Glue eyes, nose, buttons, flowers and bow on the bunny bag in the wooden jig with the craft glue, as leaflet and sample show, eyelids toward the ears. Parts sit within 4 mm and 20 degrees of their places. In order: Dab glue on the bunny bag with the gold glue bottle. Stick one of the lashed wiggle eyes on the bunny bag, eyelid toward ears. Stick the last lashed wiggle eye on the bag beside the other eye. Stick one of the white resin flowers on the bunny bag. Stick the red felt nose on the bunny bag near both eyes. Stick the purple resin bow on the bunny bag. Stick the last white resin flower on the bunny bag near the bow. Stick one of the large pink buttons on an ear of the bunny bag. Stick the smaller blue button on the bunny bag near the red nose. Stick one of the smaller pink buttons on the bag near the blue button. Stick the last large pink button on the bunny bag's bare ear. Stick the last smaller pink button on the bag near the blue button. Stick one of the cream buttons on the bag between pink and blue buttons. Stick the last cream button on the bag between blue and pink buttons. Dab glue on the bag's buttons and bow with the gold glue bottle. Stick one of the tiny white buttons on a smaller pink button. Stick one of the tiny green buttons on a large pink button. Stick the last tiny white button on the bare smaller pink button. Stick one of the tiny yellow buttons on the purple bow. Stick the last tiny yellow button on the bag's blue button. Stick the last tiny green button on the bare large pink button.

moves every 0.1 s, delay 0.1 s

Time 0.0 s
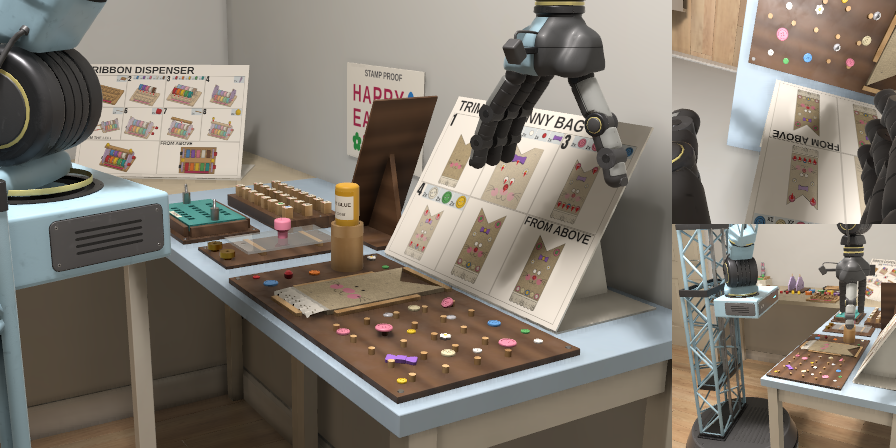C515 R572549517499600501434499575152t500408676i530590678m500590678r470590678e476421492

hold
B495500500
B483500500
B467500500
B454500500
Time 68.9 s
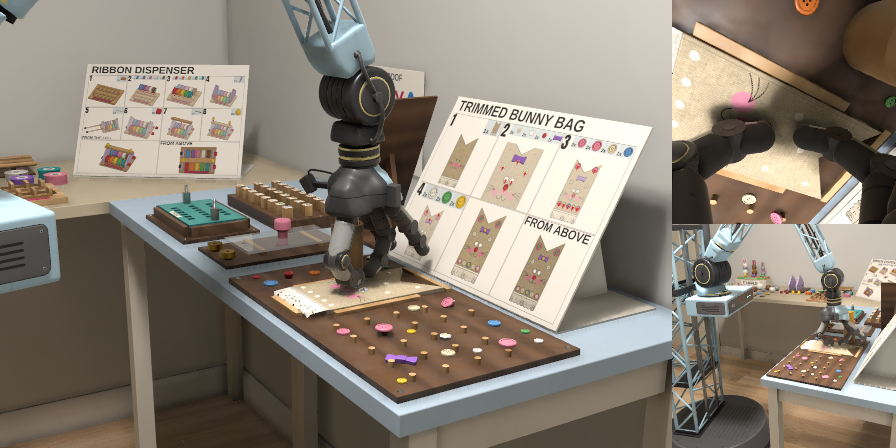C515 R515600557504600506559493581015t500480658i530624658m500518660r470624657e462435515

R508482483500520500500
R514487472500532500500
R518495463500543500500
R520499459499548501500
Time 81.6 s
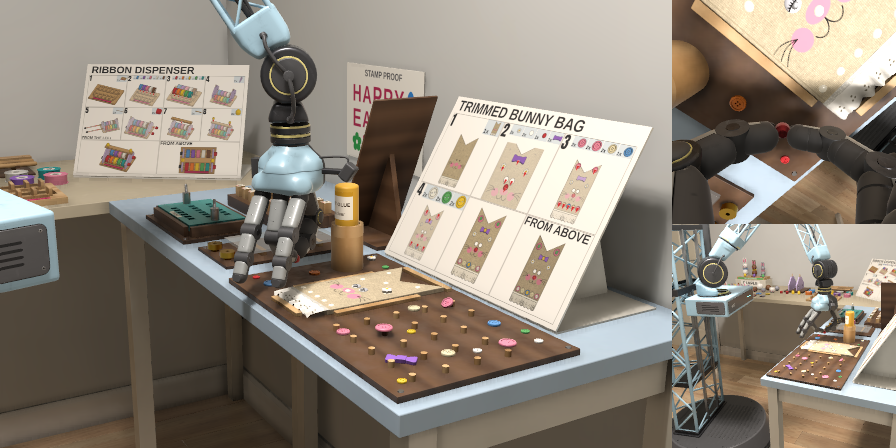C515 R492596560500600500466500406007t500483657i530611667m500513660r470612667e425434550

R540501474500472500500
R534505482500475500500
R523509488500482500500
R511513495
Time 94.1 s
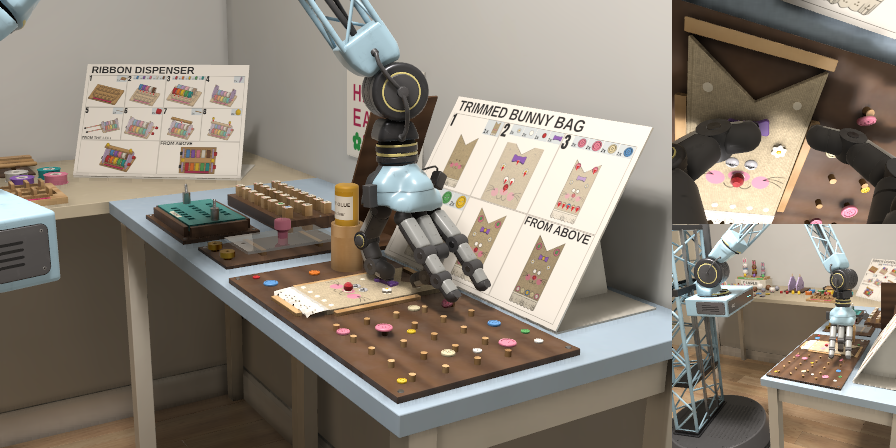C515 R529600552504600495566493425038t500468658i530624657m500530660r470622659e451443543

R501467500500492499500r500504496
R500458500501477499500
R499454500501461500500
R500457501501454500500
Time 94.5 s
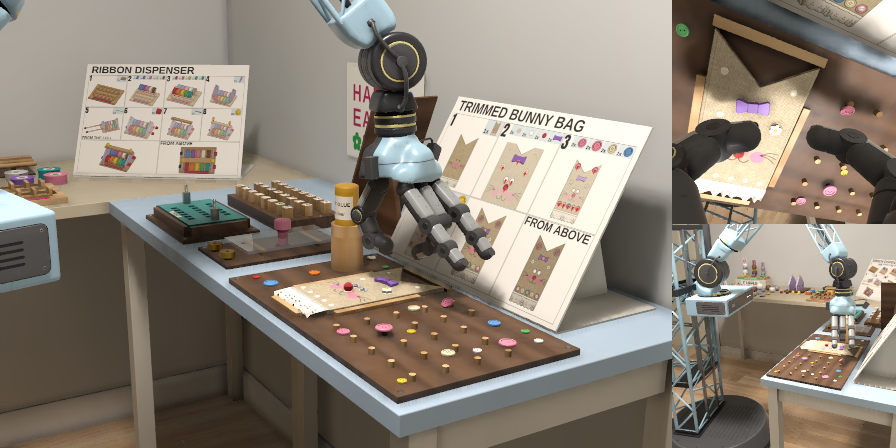C515 R529585552507600497582493443038t500468658i530624657m500530660r470622659e445432533

R500463502502453500500
R499471506502454500500
R498476509502455500500
R497483514502456501500
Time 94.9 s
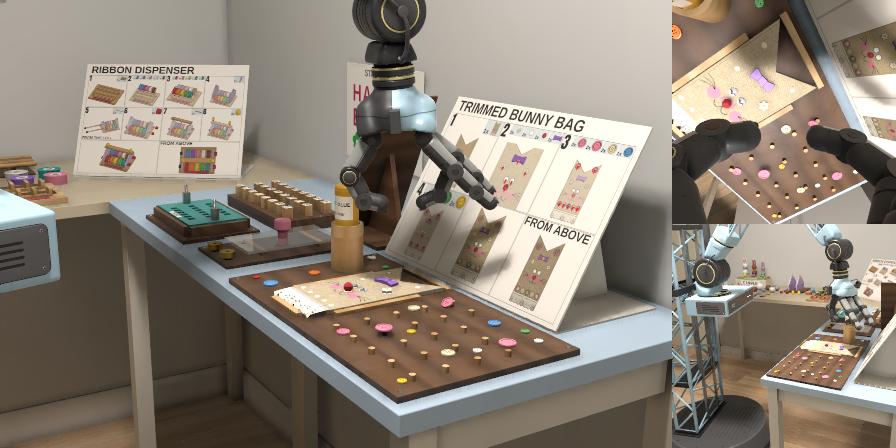C515 R529571553508600505599492508038t500468658i530624657m500530660r470622659e444424517

R497487517502455501500
R497491520503454502500
R496494524503454502500
R495498526503454502500
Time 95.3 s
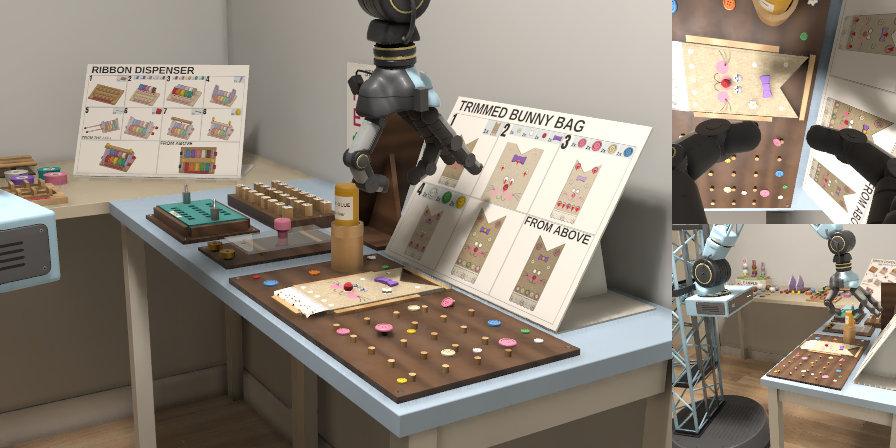C515 R527565561501599511573491568038t500468658i530624657m500530660r470622659e448424510

R495500529503452503500
R495500530503450503500
R495501531502450503500
R494501532502450504500
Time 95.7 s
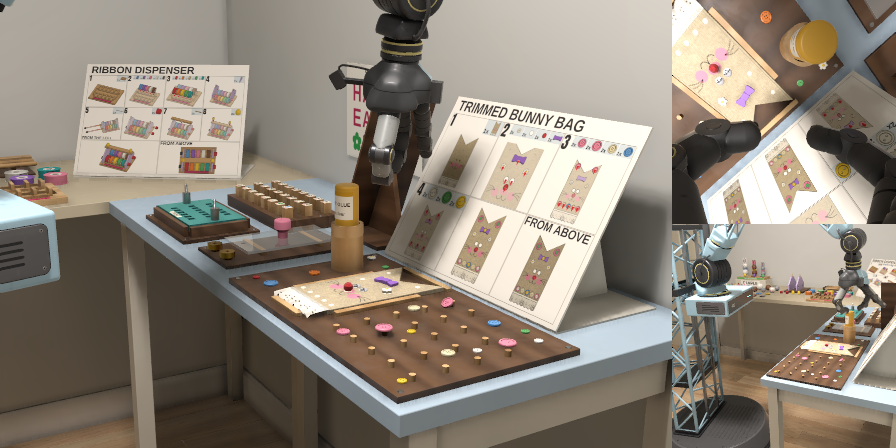C515 R525565573490599512511489599038t500468658i530624657m500530660r470622659e458430509

R494502533501450504500
R494503533500450504500e523526519
R493508533499449504500e522529524
R493517531499452504500e522531526
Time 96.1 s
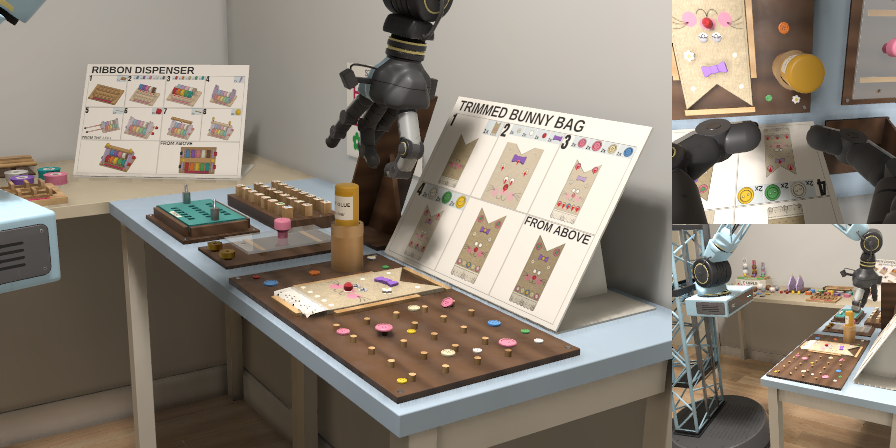C515 R522565586479598501442487580038t500468658i530624657m500530660r470622659e468441516

R495534523499465503500
R495548515499478501500
R495555507500490500500
R497553502
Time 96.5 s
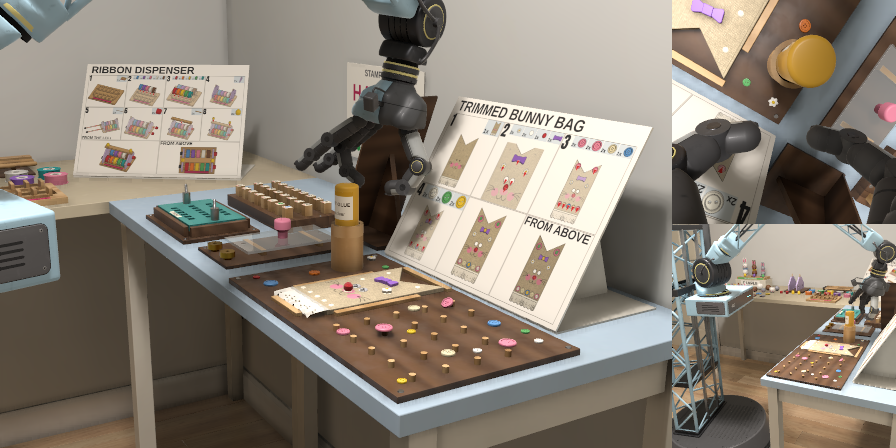C515 R519581595478597489412485545038t500468658i530624657m500530660r470622659e477454525

R498542499
R499528499500500500500
R499513500
hold
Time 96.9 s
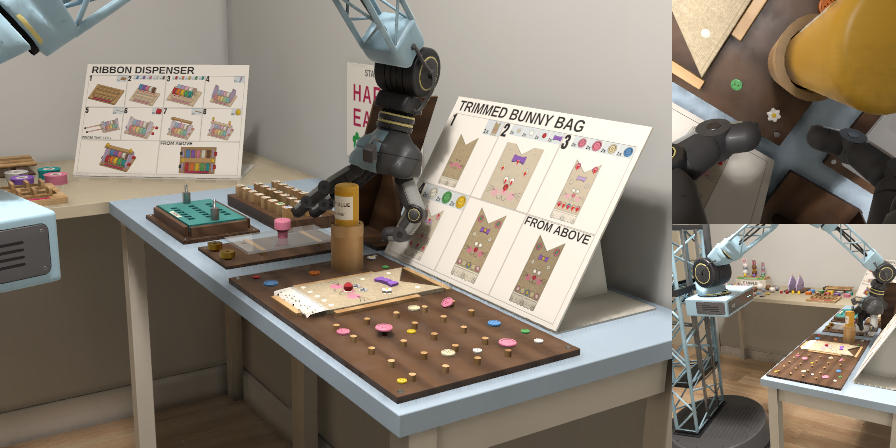C515 R519596595477597489412485545038t500468658i530624657m500530660r470622659e481461528

hold
hold
hold
R501500499r500503498
R500502498501500499500t500504500m500496500
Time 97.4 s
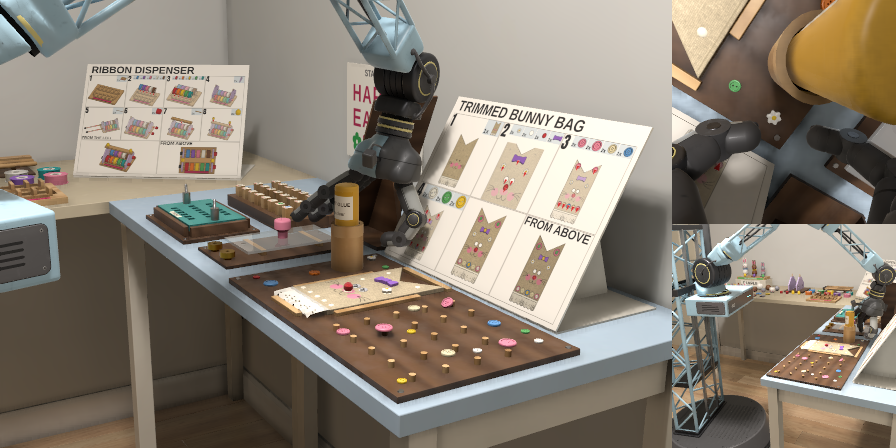C515 R519597595478597489412485545038t500468658i530624657m500530660r470622659e480460528

R500504496502499499500t500508500m500492500
R501506495502499499500t500510500m500490500
R502508494t500501500i500499501m500498499r500499501
R501509496i500501500m500499500r500501500
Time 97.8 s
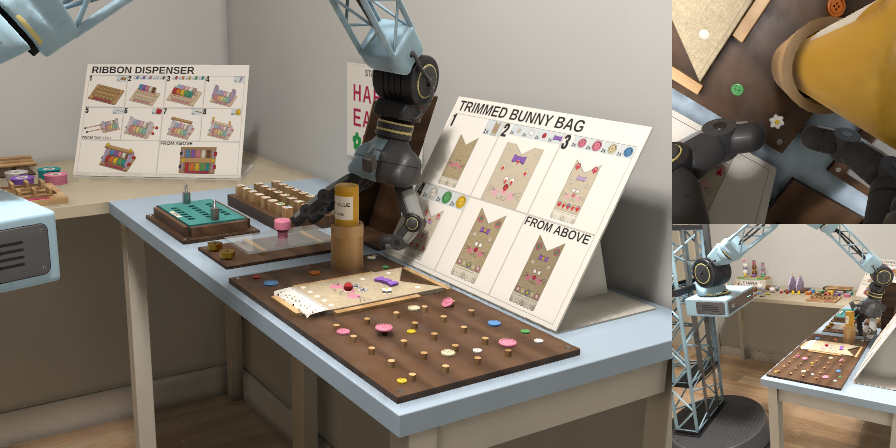C515 R519599593479597491411485544023t500475658i530624657m500522660r470624657e481460526

R500508498t500499500m500497500
R500507500t500503500
R500506500t500505500
R500504500t500501499
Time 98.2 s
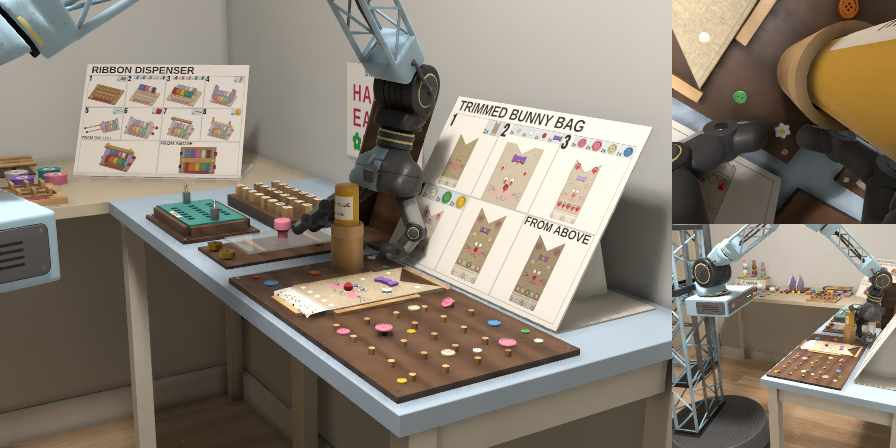C515 R519602592479597491411485544021t500475658i530625657m500520660r470624658e482462527

R500503500t500501499i500496503m500498499r500498501
Rt500502500i500499500m500499500r500501499
Rt500501500i500499500m500498499r500501499
Rt500501500i500497502m500498499r500501499
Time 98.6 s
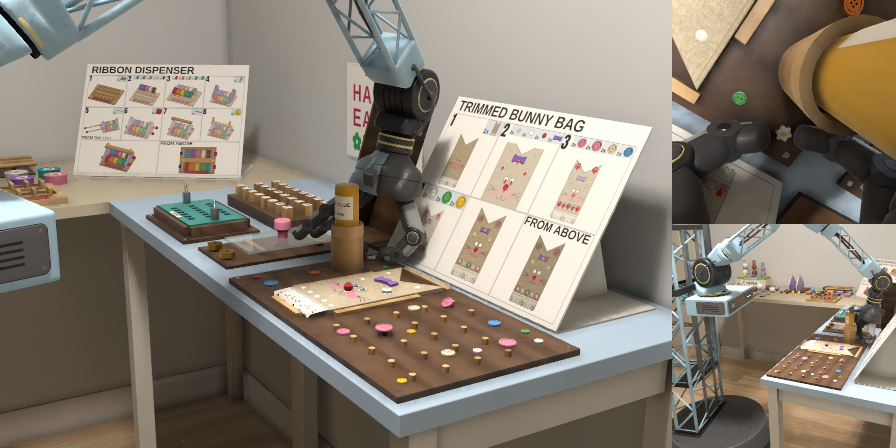C515 R520603593479597491411485544018t500477657i530622659m500518660r470621661e482462527

Rt500502500i500502499m500501500r500504496
Ri500502499
R500501500i500503498r500505496
Rm500501501
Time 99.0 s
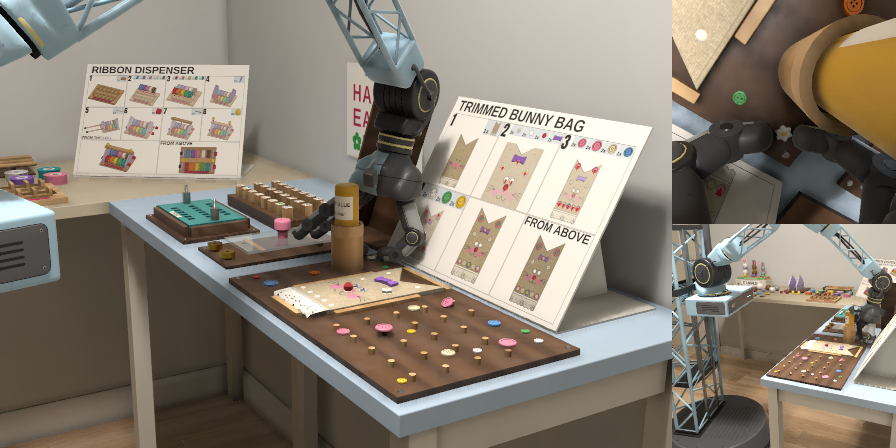C515 R519603593479597491411485544016t500479658i530624657m500518659r470621661e482462527

R500501500r500504496
Rt500500501r500501499
hold
hold
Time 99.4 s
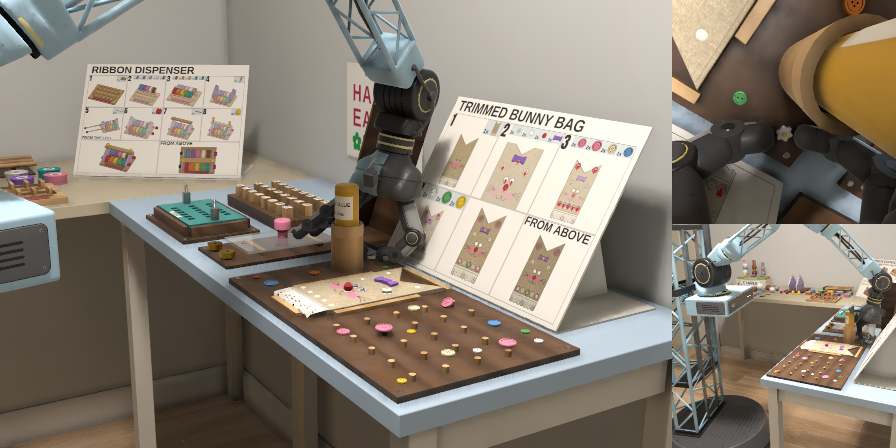C515 R520603592479597491411485544016t500480658i530625657m500519660r470625657e482462527

Rt500503501m500496500
Rt500504501m500495500
Rt500504500m500495500
Rt500504500m500495500
Rt500503500m500495500
Rt500499499i500499501m500498498r500498501
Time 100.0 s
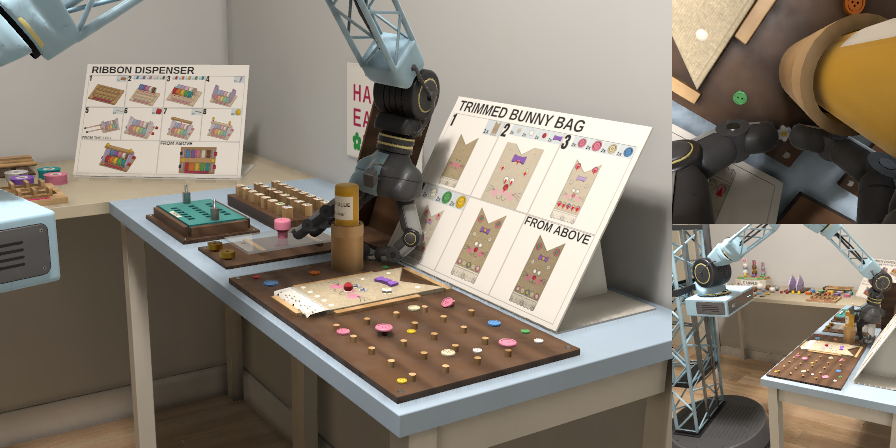C515 R520603593479597491411485544008t500483658i530625657m500515661r470624657e482462527

Rt500499499i500497502r500496503
Ri500496503m500498497r500495504
Ri500497503r500496504
Ri500495504r500496503
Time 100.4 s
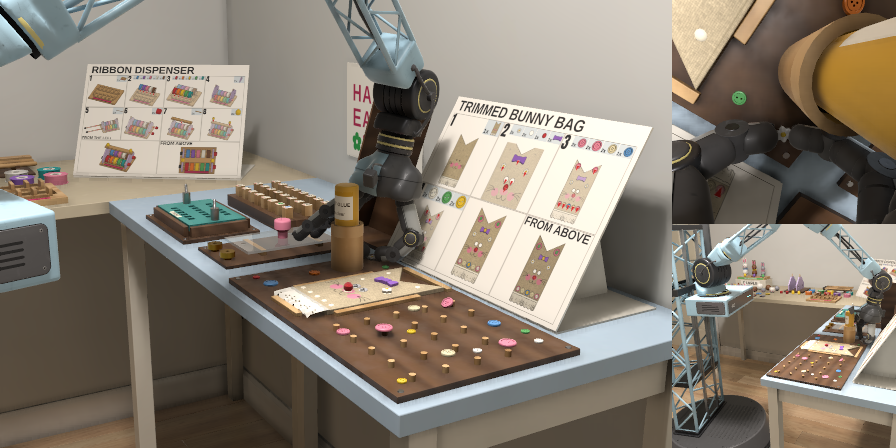C515 R519604593479597491411485544008t500482657i530621660m500514660r470620660e482462527

hold
R500498500
R501494501
R500484503
